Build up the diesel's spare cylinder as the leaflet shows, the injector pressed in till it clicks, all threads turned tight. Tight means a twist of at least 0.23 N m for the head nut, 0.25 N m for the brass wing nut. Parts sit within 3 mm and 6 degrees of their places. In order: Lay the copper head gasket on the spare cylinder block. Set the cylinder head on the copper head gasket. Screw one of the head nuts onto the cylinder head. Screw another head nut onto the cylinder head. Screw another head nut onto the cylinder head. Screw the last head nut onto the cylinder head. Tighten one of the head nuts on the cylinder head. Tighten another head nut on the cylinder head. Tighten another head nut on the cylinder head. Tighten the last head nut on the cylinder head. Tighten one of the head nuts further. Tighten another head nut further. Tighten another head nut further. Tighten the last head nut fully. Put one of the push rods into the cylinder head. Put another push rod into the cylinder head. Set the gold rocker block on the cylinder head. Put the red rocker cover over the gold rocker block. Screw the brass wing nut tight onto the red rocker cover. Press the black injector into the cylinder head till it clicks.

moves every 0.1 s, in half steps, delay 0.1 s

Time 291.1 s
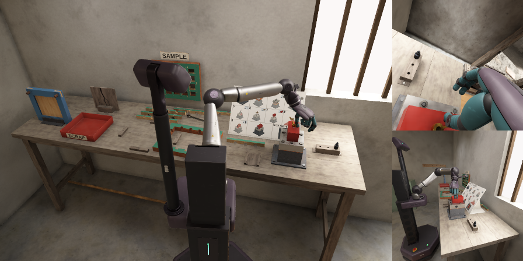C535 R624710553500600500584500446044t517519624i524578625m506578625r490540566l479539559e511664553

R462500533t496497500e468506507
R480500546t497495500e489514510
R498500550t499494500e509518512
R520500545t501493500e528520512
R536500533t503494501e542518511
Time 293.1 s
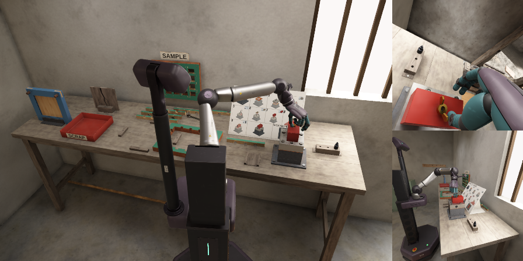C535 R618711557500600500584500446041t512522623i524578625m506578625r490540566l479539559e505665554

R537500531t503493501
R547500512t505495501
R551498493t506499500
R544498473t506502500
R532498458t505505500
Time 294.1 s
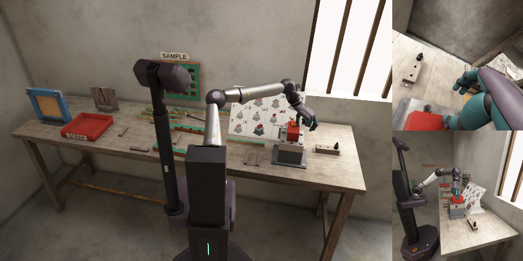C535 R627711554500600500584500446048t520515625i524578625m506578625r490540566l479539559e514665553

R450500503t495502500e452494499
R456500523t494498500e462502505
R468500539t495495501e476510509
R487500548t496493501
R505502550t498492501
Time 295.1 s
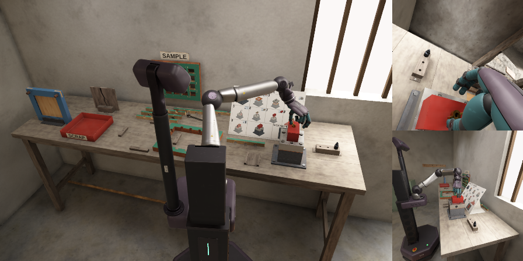C535 R622711563500600500585500447051t510511624i524578625m506578625r490540566l479539559e511667555

Rt505504500
Rt505506500
Rt504506500
R502498497t503507500
R516500493
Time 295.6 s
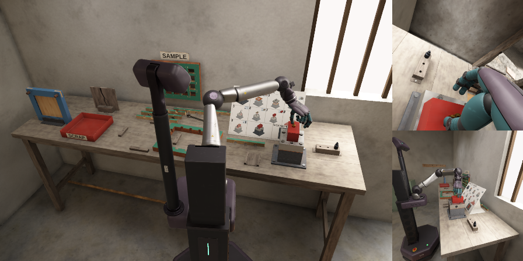C535 R623711563500600500585500447051t516512625i524578625m506578625r490540566l479539559e512668555

R530500488t502506500
R537500473
R529498459t501506499
R509498450
R490500447t497504499
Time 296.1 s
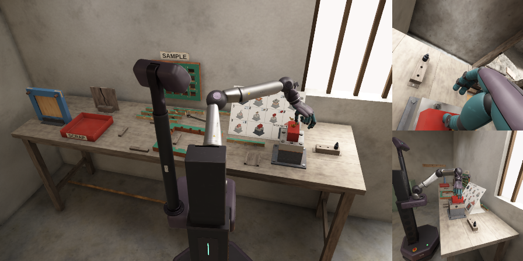C535 R628712560500600500585500447046t520517625i524578625m506578625r490540566l479539559e516667555

R470500457t495501500e466486494
R457500470t494500500e455488497
R450500491t494499500e452494499
R451500508t495497500e453498500
R461500526t495496500e466506506
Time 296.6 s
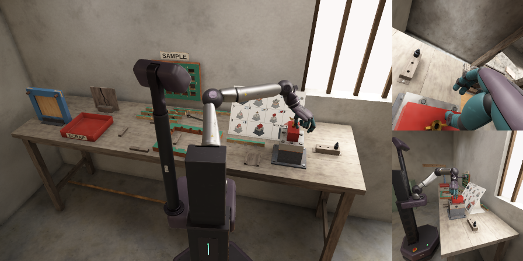C535 R623711552500600500584500446042t517521624i524578625m506578625r490540566l479539559e510664553

R476500537t497494501
R489500531t498493501
R496500519t500493501
Rt502494500
Rt503495500
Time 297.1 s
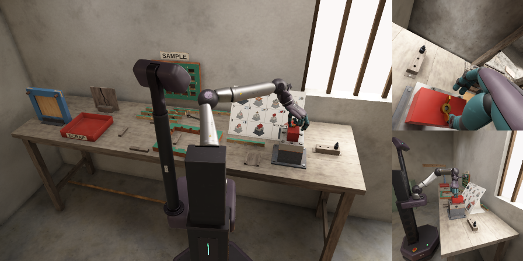C535 R618712558500600500584500446045t511517624i524578625m506578625r490540566l479539559e506665554

Rt504496500
Rt505497500
hold
R500500500t505499500
R501500503t504500501
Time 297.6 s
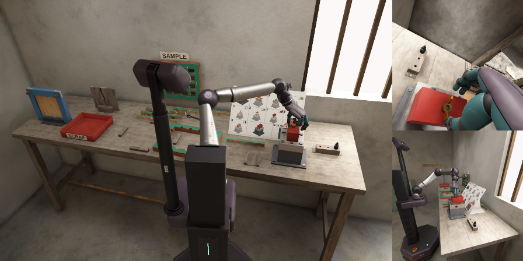C535 R618712558500600500585500447049t513513624i524578625m506578625r490540566l479539559e506665554

R502498508
R504498512t503501500
R504500512
R507500511t503501500
R508500510
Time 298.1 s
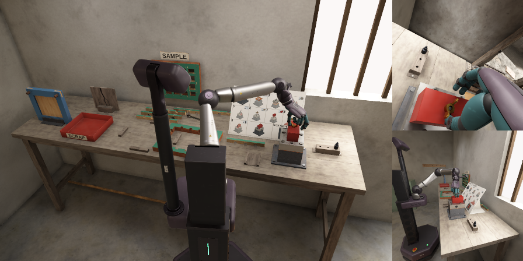C535 R618712560500600500585500447048t515515624i524578625m506578625r490540566l479539559e506666555

R509498508
R511500509t504501500
R510500506
R513500505t504502500
R514498504
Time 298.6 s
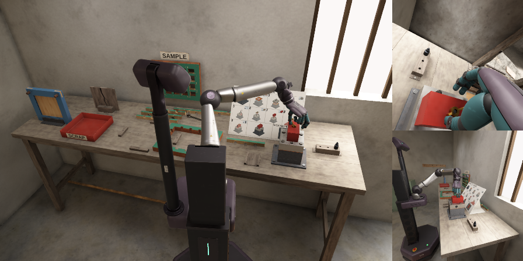C535 R620712562500600500585500447049t515514625i524578625m506578625r490540566l479539559e509667555

R515498502t503503500
R514498499
R514498499t503505500
R511498497
Rt504508500
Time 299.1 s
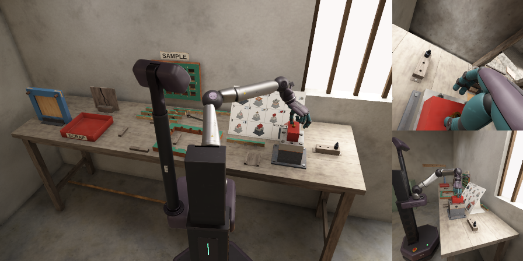C535 R622712563500600500585500447051t514512625i524578625m506578625r490540566l479539559e511668555

Rt505508499
Rt504508499
hold
Rt503507499
Rt502507499
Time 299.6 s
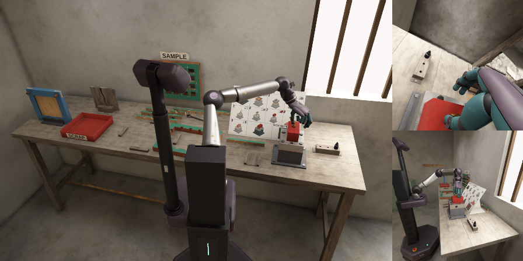C535 R623712563500600500585500447048t516515624i524578625m506578625r490540566l479539559e512668555

R505498496
R508498495
R511498493
R514498492t502507500
R515498490
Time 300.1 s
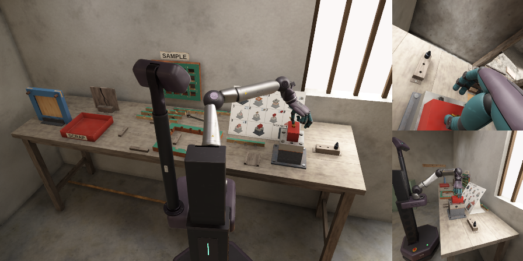C535 R624712563500600500585500447048t516515624i524578625m506578625r490540566l479539559e513668555

R515498490t502509500
R514498488
R514498485t502512499
R515498483t502513499
R513500482t502515499
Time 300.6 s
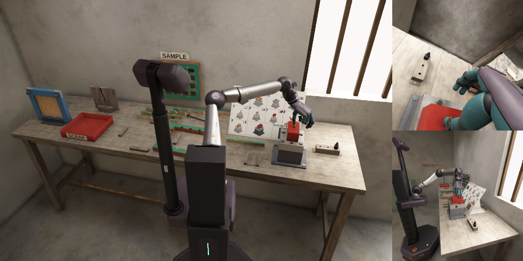C535 R626712562500600500585500447052t515511625i524578625m506578625r490540566l479539559e515668555

R513500482t501516498
Rt501518498
Rt500520498
R508498486t500521498
Rt500523497
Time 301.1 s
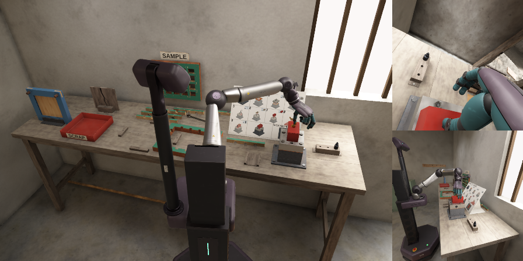C535 R627712561500600500585500447054t516509625i524578625m506578625r490540566l479539559e515667555

Rt500524497
Rt499525496
Rt499526496
R509498485t499526496
R510498480t499527496
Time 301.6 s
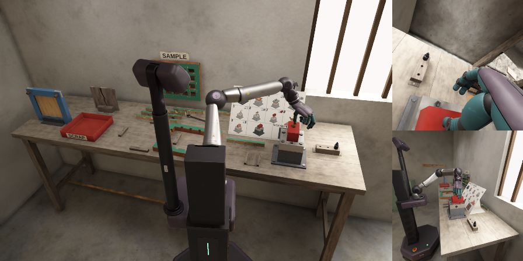C535 R626712561500600500585500447052t516511624i524578625m506578625r490540566l479539559e515667555

R511498474t499528495
R510498471
R510498471t497529495
R509498473t496530494
Rt495531494
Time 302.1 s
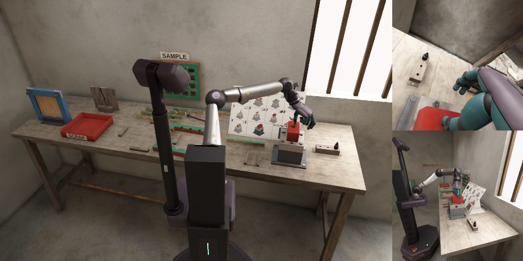C535 R627712560500600501585500447052t519511625i524578625m506578625r490540566l479539559e515667554

Rt494532493
Rt493533493
Rt492534493
R511498478t492534492
R508498486t491534492
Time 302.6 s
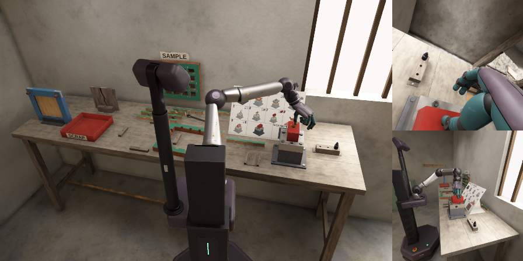C535 R626712560500600501585501447051t519512625i524578625m506578625r490540566l479539559e515666554

R504498498t491534492
R500496504t491534491
R498490508t492532491
R500468504
R504442498t496525493e509492493
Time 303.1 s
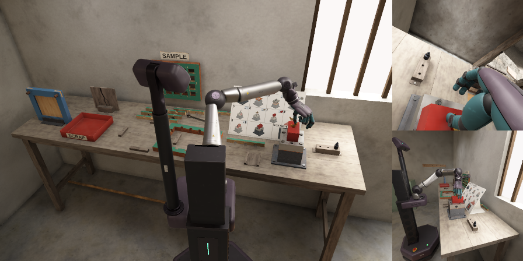C535 R625712562500600501584500446042t513520624i524578625m506578625r490540566l479539559e514667555

R504428489t497520494e514486488
R504430486t496514496e514484488
R499456497t503483505e511488490
Rt505475507e506494494
R498492499t505478505
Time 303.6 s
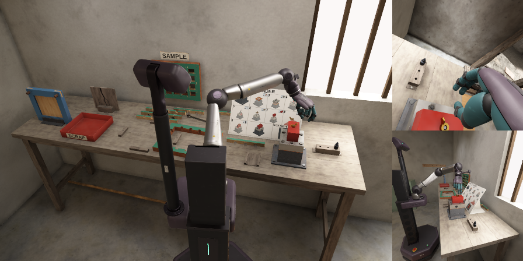C535 R626700562500600500584500446024t510539620i524578625m506578625r490540566l479539559e516665553

Rt503488501
Rt501495500
hold
hold
hold
R498500499
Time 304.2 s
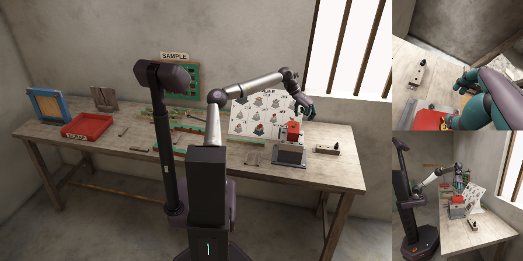C535 R626699562500600500584500446047t515516624i524578625m506578625r490540566l479539559e516664552

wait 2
Ri500501500m500499500
R498498499t500494501i498507501m500490495
Rt500484501i495517501m499477482
Rt500477500i494523499m500471464
Rt501479498i494519497m501480460
Ri496510497m501490474
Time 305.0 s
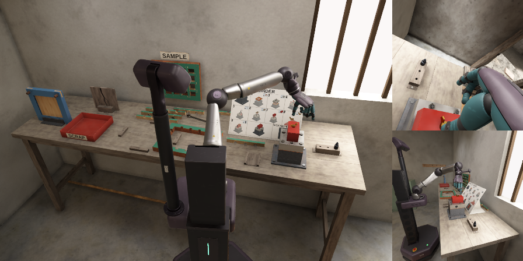C535 R626699562500600500584500446063t515496625i518600626m505549596r490540566l479539559e516664552

hold
Rm500499494
Rt500499500
hold
R507504497500496500500t500512501i500488501
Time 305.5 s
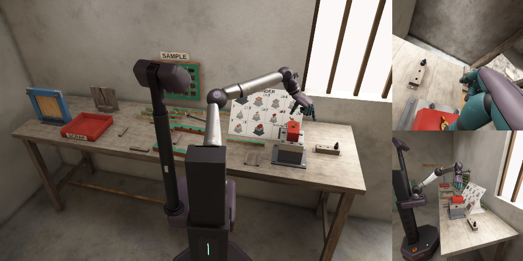C535 R626699562500600500584500446071t515487623i515604624m506544575r490540566l479539559e516664552

R520512498500488500500t500513502
R539524497500478500500t500514501i500488500
R559534498500470500500i500490499
R574542497500462500500t500505499i500488500
R583548498503458499500t500509499i500487500
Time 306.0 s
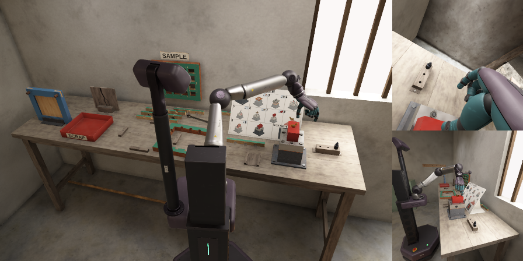C535 R633703562500600500591500458046t515504625i515585625m506544575r490540566l479539559e520664551

R584550499503454499500t500511500i500487500e567504482
R587550498501454498500t500510500i500489500e573506478
R587550498501454498500t500510500i500495500e580510475
R589552499501454498500t500509500i500497500
R587552498501454498500t500503499i500494499
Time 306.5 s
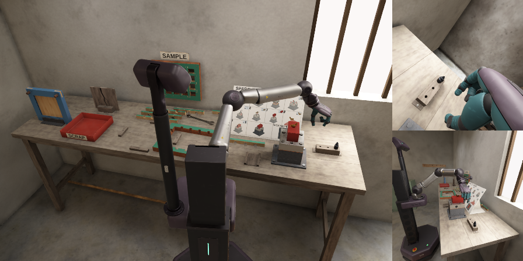C535 R651714563500600500599500490023t515519625i515570625m506544574r490540566l479539559e535665547

R586550500501454498500t501521494i503475492m500500498r500500498l500500498
R586550500501454498500t500505499i500495499m500500499r499500500l500499500
R588550501501454498500t501521494i502485494m500500498r500500499l500500499
R582552500503456499500t499493503i498515504m500500501r500500501l500500501
R571554498503462499500
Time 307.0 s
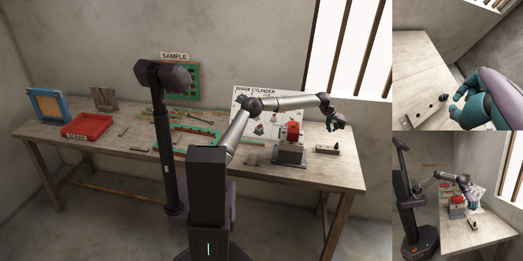C535 R670726563500600499597500524000t516537621i517552621m506544573r490540565l479539559e555670538

R550552497503472499500r500500501
R529544499
R510532499501492498500
hold
hold
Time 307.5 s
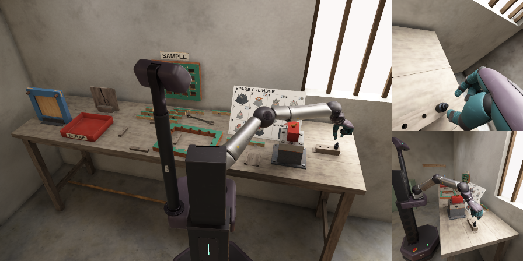C535 R679736563500600500592500539016t515525625i515568625m506544574r490540566l479539559e568679531

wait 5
R498496499
hold
hold
R497498498
hold
hold
R499514497
R499530497
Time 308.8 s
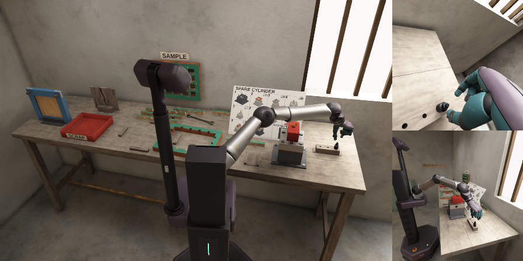C535 R679736563500600500592500539016t515525625i515568625m506544574r490540566l479539559e568679531

R499548497
R499550497
R499542497
R499532497
hold
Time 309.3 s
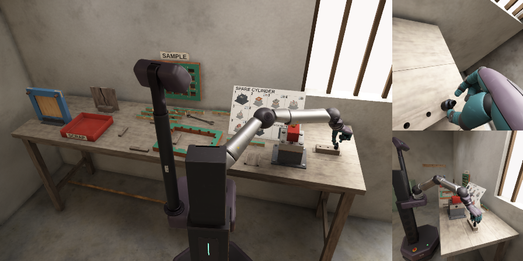C535 R679745563500600500592500539016t515525625i515568625m506544574r490540566l479539559e569681532

R497506498
hold
hold
hold
Rt500506500i500495500
hold
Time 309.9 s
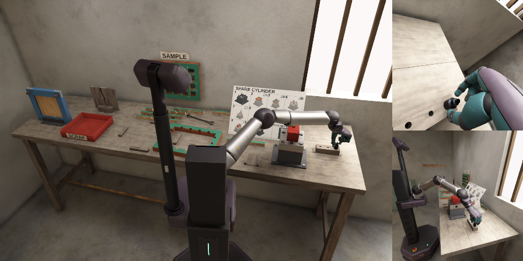C535 R679747563500600500592500539016t515525625i515568625m506544574r490540566l479539559e569682532

Rt500506500i500495500
Rt500505500i500495500
Rt500505500i500495500
Rt500505500
Rt501504499i501496499
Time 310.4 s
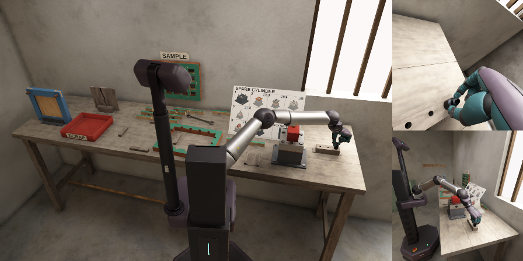C535 R679747563500600500592500539005t515533625i515562626m506544574r490540566l479539559e569682532

Rt501507497i501493497m500500497r500501498l500500498
R498496499r500500497l501500497
R498480499t500510497i501491497m500500497r500500497
R498460499i501491498m500500497r500500497l501501497e497496501
R499442497t501509498m500500497r500500497
R497432498m500500497r500500497l500500498
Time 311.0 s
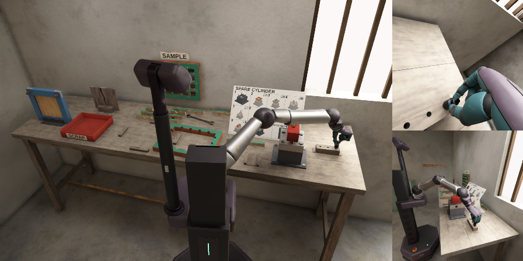C535 R679743563500600500592500539001t515535624i516559625m506544570r490540562l479540556e569681532

R497414498500502500500m500500497r500500497l500500498
R490396497
R476380493500506500500m500500497r500501498l500501498
R459376487500512500500
R434382482500518500500m500500497r499501498l500501498
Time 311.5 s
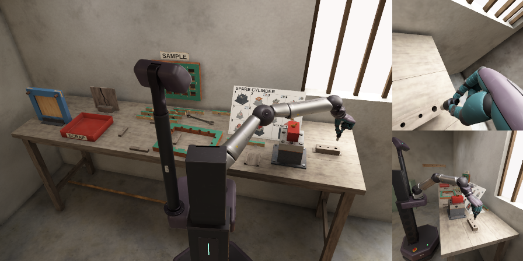C535 R677724562500600500593500537002t515535624i516559625m506544565r490541558l479540552e567676530

R414396477500524500500e403420526
R395414473500530500500
R384428468500534500500m500501499r500502499l500501500
R378436467499536502500
R376440466499536502500
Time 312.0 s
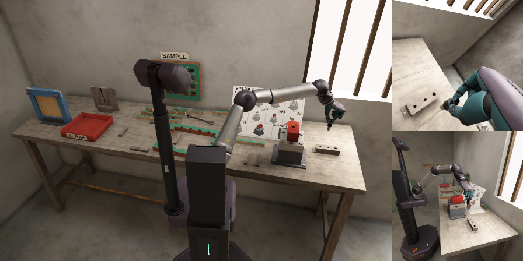C535 R658704557501600501598499518002t515535624i516559625m507545563r490542556l478542551e546659534

R376442466499536502500
R376442466499536502500e376462505
R376442466499536502500e378470502
R376448466499536502500e380480498
R375470467499536502500e381488497
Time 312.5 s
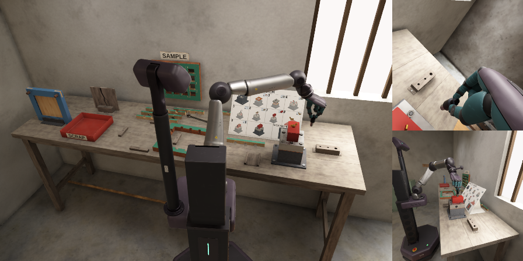C535 R632692550500600501600500491002t515535624i516559625m507545563r490543556l478542551e519648536

R381500469499534502500e385500501
R408546475497526501500
R440582483497518501500
R471590490
R489576496
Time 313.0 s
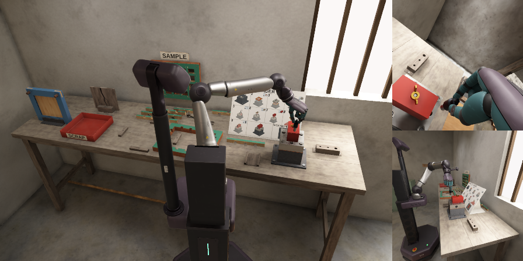C535 R611698545500600500596500472002t515535624i516559625m507545563r490543556l478542551e497648536

R497544498
R499520497
hold
hold
hold
hold
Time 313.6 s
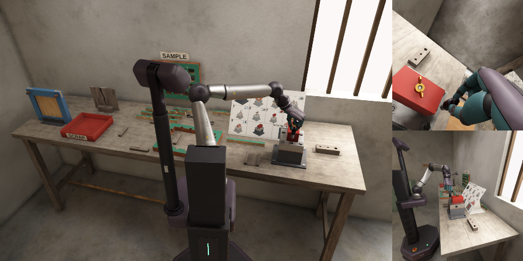C535 R611706545500600500596500471002t515535624i516559625m507545563r490543556l478542551e496650539

hold
R501500498
hold
hold
R501498498
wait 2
R501514498
R503528499
R504540500
R503540502
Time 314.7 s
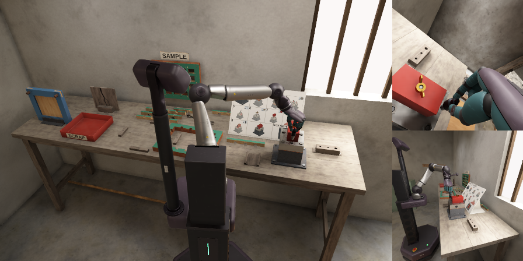C535 R611709545500600500596500471002t515535624i516559625m507545563r490543556l478542551e496650539

R502532501
R500524500
R499520497
R498520499
R498522499
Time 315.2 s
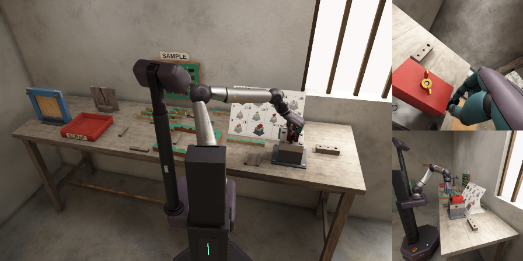C535 R612715546500600500596500471002t515535624i516559625m507545563r490543556l478542551e497652541

R496522500
R496516500
hold
hold
hold
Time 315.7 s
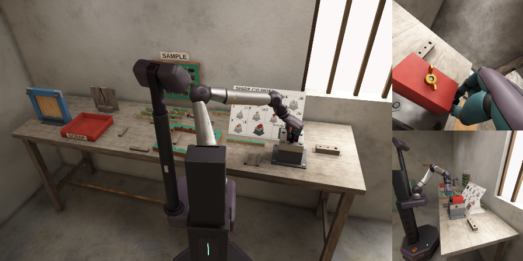C535 R611719546500600500596500471002t515535624i516559625m507545563r490543556l478542551e497652542

R501508498t501511497i502490497
R501516498t501514495i502486495
R499522497
R499522497t502515495i503485495
R499522497
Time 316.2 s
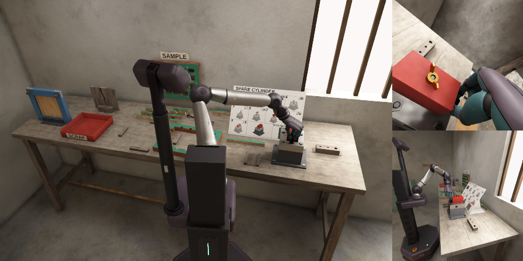C535 R611721546500600500596500471001t515535624i516559625m507545563r490543556l478542551e497653543

R498528499
R500534500t501516495
R499540502
hold
R497540501
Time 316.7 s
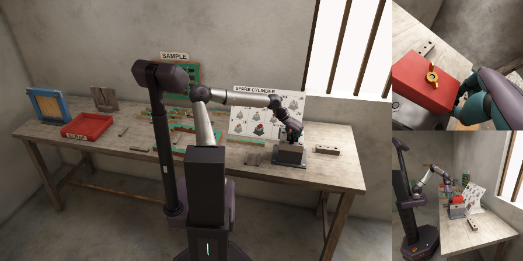C535 R611722546502600500596498471002t516534625i517557625m507545563r490543556l478542551e497653543

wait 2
R497528501
R497516501
R497508501
R497500501
R497496501
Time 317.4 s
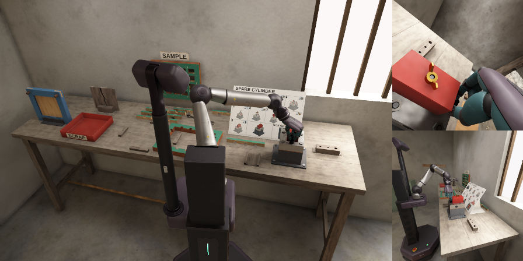C535 R611721546501600500596499471002t516534625i517557625m507545563r490543556l478542551e498653543

R500496500
R500496500
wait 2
R501500498t500508498i500493498
R501502498t500499500i500499500
Rt500498500i500502500
R499500497t500496500i500504500
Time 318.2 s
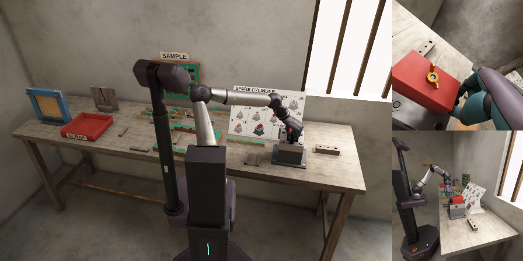C535 R611721546500600500596500471004t515533625i516559626m507545563r490543556l478542551e497653542

R499488497t501491499i500511499m500500502r500499502l500499501
R499474497t500478499i499524499m500498506r500497503l501498505e494500499
R499454497t500471500i499531500m500500506r500498506l500499503
R499440497t500466499i499533499m500500506r500499504l501498503
R496418495t500476498i500522498m500500505l501498503
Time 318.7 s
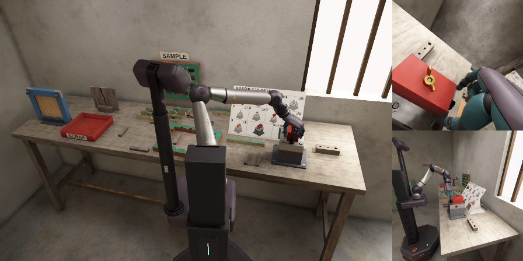C535 R611716546500600500596500471045t515507625i515589626m507545568r490540561l478540555e497652542

R490402489t500487498m500499504r500500502
R478392482m500499503r500500502
R467394473r500500502l500500502
R453404465r500500502
R446416461r500500502
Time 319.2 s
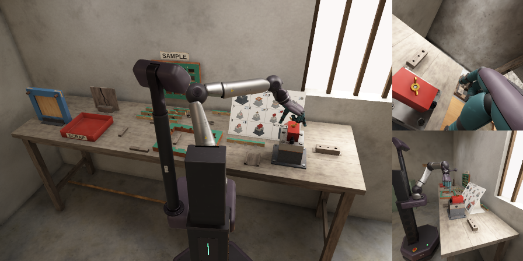C535 R607695543500600500596500471070t515488623i516602625m507543574r490540564l479538558e493648535

R452434464r500500502l500501501
R464454471
R480474483
hold
hold
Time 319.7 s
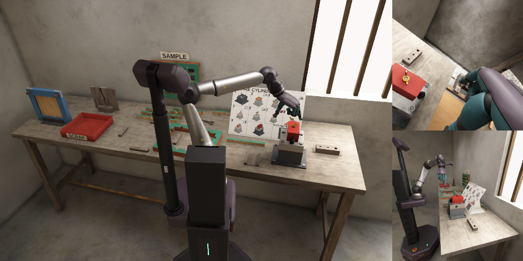C535 R599684537500600500596500471070t515488623i516602625m507543574r490540566l478539560e485644528

hold
hold
hold
hold
hold
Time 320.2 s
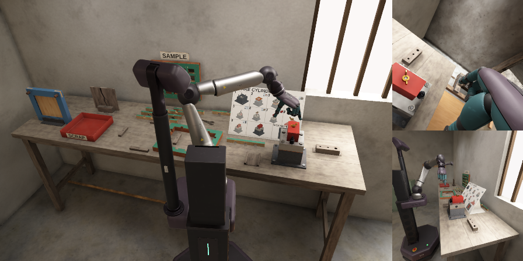C535 R599684537500600500596500471070t515488623i516602625m507543574r490540566l478539560e485644527

hold
hold
hold
hold
hold
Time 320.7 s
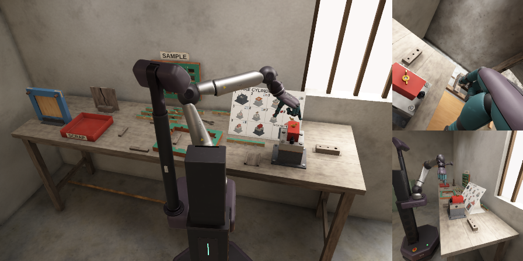C535 R599684537500600500596500471070t515488623i516602625m507543574r490540566l478539560e485644527

done
